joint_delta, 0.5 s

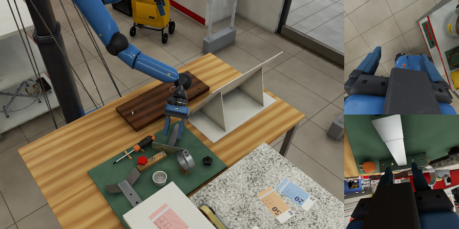R joints 32 24 54 -49 -76 -87, 425 -629 67, -30 -68 -67, 92 -40 0, 47. L joints 0 3 118 0 -105 -7, 485 216 183, 26 0 -97, -12 -99 -3, 94. Torso joints 817. Base. Camera 316 -1479 1073, 9 69 -72, 99 -14 -1

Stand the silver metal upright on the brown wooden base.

R501514448492527532500 B500500500
